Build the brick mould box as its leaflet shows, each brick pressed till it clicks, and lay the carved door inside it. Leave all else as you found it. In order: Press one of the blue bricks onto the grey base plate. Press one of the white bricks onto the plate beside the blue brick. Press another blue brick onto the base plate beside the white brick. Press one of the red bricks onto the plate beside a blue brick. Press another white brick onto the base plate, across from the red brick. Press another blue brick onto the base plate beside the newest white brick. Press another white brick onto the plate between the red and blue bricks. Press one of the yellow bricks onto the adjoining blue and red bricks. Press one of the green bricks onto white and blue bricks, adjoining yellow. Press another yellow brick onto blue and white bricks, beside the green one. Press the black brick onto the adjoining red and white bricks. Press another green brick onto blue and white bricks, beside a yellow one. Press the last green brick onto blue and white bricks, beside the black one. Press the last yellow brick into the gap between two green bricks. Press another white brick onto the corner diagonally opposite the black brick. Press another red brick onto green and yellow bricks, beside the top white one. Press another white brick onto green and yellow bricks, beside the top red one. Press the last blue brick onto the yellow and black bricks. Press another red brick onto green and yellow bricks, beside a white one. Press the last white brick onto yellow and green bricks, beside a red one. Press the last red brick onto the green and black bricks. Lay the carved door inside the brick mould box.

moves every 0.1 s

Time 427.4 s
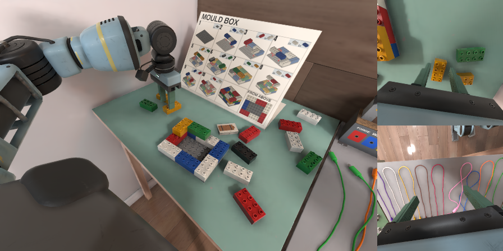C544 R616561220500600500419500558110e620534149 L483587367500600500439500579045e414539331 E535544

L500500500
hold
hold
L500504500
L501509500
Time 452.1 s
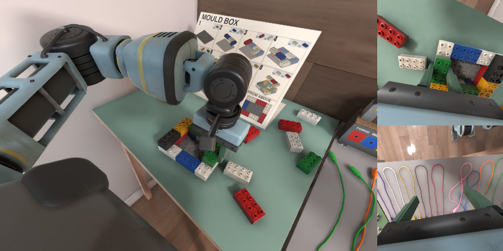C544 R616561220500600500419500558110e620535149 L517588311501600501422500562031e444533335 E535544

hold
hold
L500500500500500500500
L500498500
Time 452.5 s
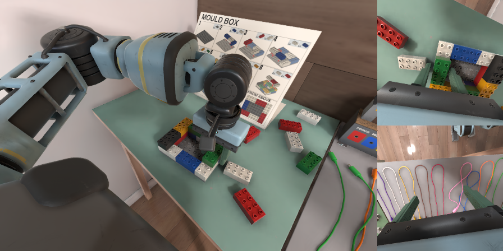C544 R616561220500600500419500558110e620534149 L517589310500600500422500562045e444534335 E535544

L500488501
L502478501
L508475500500501500500
L517477499500502500500
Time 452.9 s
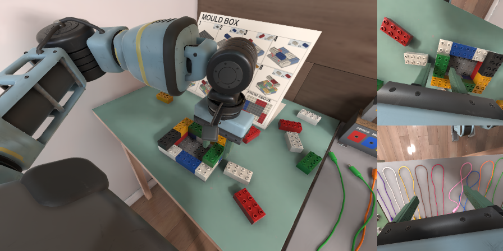C544 R616561220500600500419500558110e620534149 L518581311500600500422500562045e445530334 E535544

L530484499500504500500e527488495
L541490499500505500500
L548496499500505500500
L551499498500506500500
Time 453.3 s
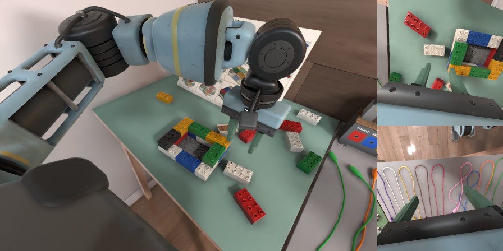C544 R616561220500600500419500558110e620534149 L535576310500600500426500567045e460527331 E535544

L551500498500506500500
L552501499501505500500
L552502499501505499500e547499476
L551503499500506499500
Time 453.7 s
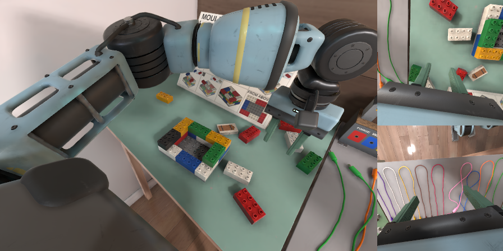C544 R616561220500600500419500558110e620534149 L557576309499600500432500573045e482528322 E535544

L550506499500506499500
L547511499501505499500
L539515499501505499500
L529518500501505499500
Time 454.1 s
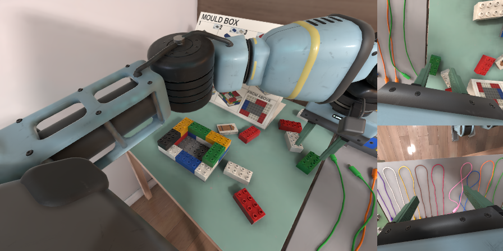C544 R616561220500600500419500558110e620534149 L577580308500600499438500579045e500532308 E535544

L517520500501505500500
L508517501501504500500
L503510501
L501504501500500499500
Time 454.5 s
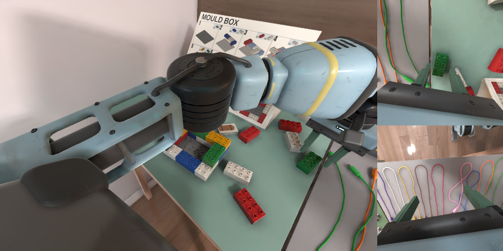C544 R616561220500600500419500558110e620534149 L582587308499600500443500582045e505536303 E535544

hold
hold
hold
L500504500
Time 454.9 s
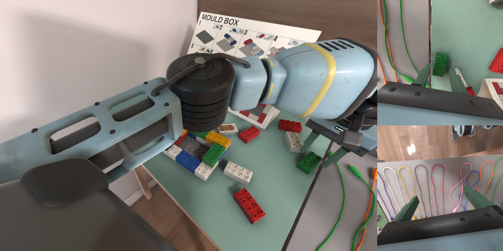C544 R616561220500600500419500558110e620534149 L582587308500600500442500582045e505536303 E535544

L500509500
L499513500
L499515500
L500513500
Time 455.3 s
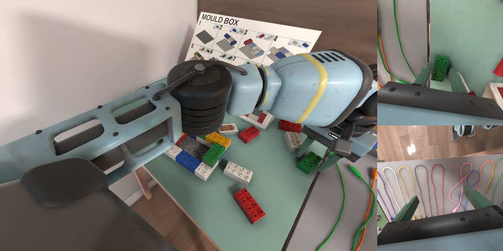C544 R616561220500600500419500558110e620534149 L581593308500600500442500582045e504539304 E535544

L500510500
hold
L500501500
hold
hold
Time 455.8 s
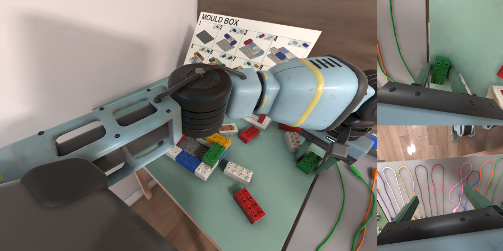C544 R616561220500600500419500558110e620534149 L582595308500600500442500582045e504541304 E535544

L500500500500499500460
L500500500500499500460
L500500500500500500463
hold
hold
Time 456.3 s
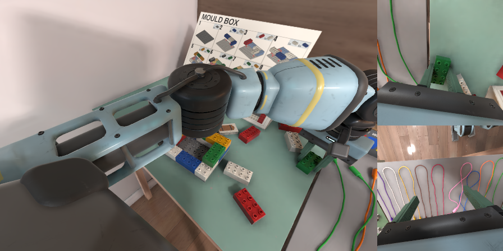C544 R616561220500600500419500558110e620534149 L582595308500600500442500581031e504541304 E535544

hold
L500486500e500489499
L499472500500501500500
L495468500500505500500
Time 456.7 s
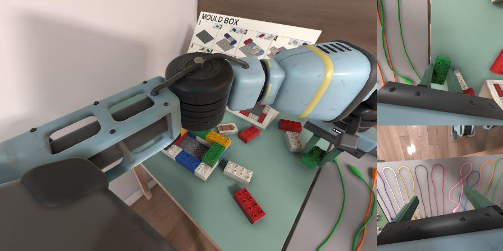C544 R616561219500600500419500558110e620534149 L581587308500600500443500582031e504536304 E535544

L487473501500509500500
L474479502500514500500
L462484502499518501500
L453489502499520501500e457489534
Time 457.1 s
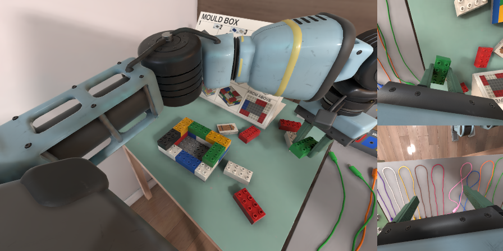C544 R616561219500600500419500558110e620534149 L569578309500600500463500593031e494531313 E535544

L449493502499521501500
L446497502499522501500
L446500502499522501500
L446501502499521500500
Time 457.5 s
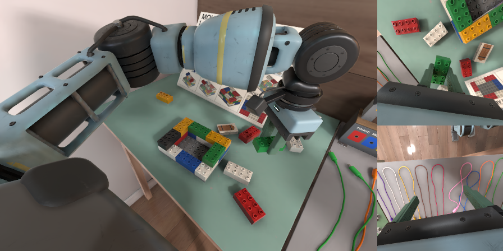C544 R616561220500600500419500558110e620534149 L546577310500600500494500600031e473530327 E535544

L446500502499521500500e450501518
L446500502500522501500
L447500502500522501500
L446501502499521501500
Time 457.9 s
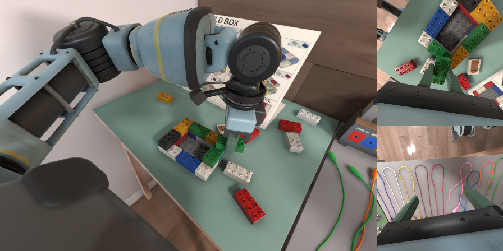C544 R616561220500600500419500558110e620535149 L523577311501600501526499597031e452531333 E535544

L446501502499521501500
L448502502499522501500
L453504501499521501500e452506498
L462508501500517501500e461506497
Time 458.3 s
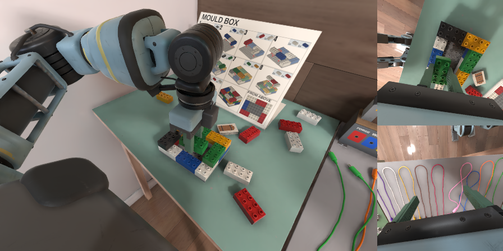C544 R616561219500600500419500558110e620534149 L501578312500600500554500584031e430534334 E535544

L472512501500513500500e471507496
L485515501500507500500
L495516500
L500512500
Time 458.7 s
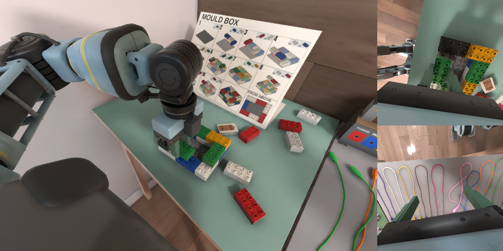C544 R616561219500600500419500558110e620534149 L496585312500600500562500579031e422537333 E535544

L500508500
L500504500500500500500
hold
hold
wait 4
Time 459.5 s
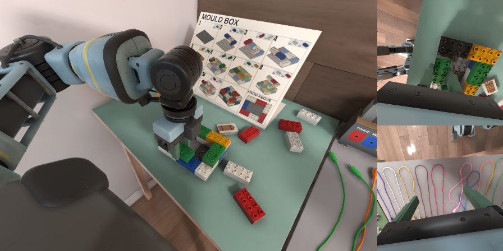C544 R616561220500600500419500558110e620534149 L496586312500600500562500579031e422538333 E535544

L497500503
L494501505
L495502504500499500500
L498502502
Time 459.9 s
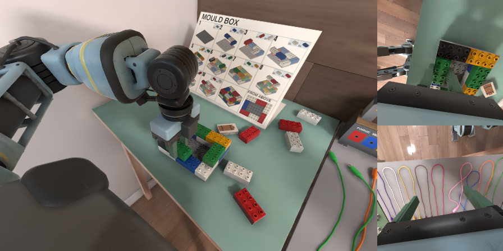C544 R616561220500600500419500558110e620534149 L494587314500600500561500579031e420539333 E535544

L499503500
L500505500
L500511500
L500516500
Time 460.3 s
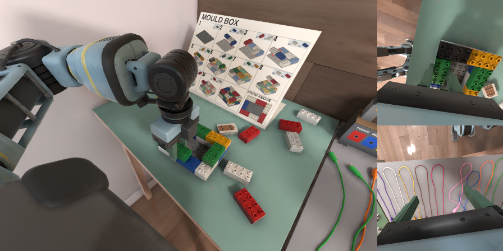C544 R616561220500600500419500558110e620535150 L494589314500600501561499579031e420540333 E535544

L500515500
L500514500
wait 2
L500507500
L500502500
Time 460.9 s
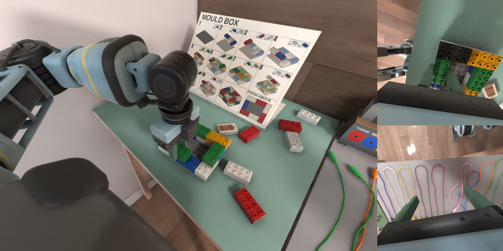C544 R616561220500600500419500558110e620535149 L494588314501600501561499579031e419540333 E535544

L500501500
hold
hold
L500501500499500501514
hold
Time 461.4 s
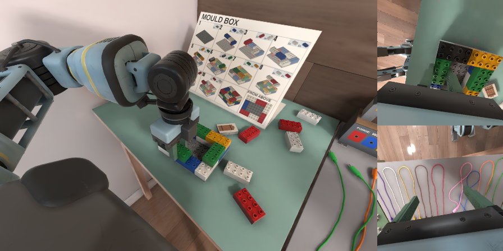C544 R616561220500600500419500558110e620534149 L494589314500600500561500579036e420540333 E535544

hold
L500500500500500500500
L500493500
L500482500
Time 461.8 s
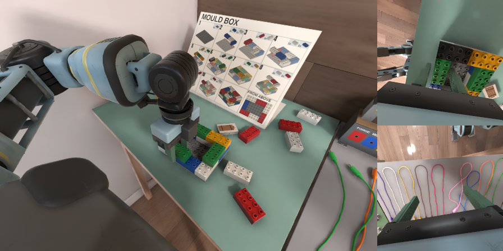C544 R616561220500600500419500558110e620534149 L494588314500600500561500579045e420540333 E535544

L499475504e499487499
L497476511e495488498
L494481523e490494497
L490488536e487499496
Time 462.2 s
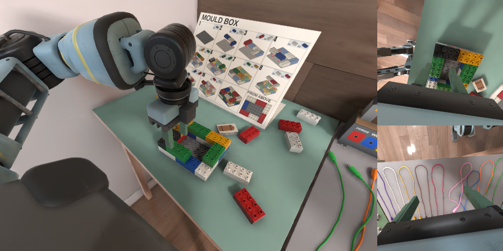C544 R616561220500600500419500558110e620535149 L493578319500600500561500579045e418536332 E535544

L487493545e485500495
L486497549500499500500
L486500550
L486501550
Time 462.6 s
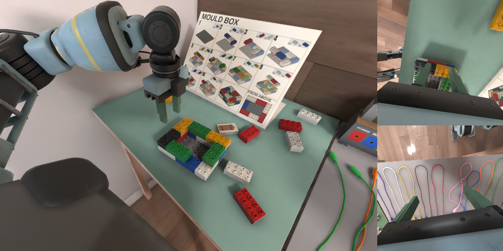C544 R616561219500600500419500558110e620534149 L487576339500600499561501580045e412536330 E535544

L486501551
L486500551
L486501550e504499502
L486503551e508497503
